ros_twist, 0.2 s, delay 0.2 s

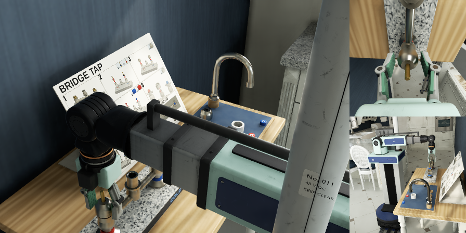R 59 560 119, 0 1 -100, 8 -100 -1, 53. Camera -357 144 724, 72 42 -55, 51 -86 0

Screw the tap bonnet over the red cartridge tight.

twist: {linear: {x: 0.000, y: 0.000, z: 0.000}, angular: {x: 0.00, y: 0.00, z: 0.00}}
gripper: {position: 0.015}
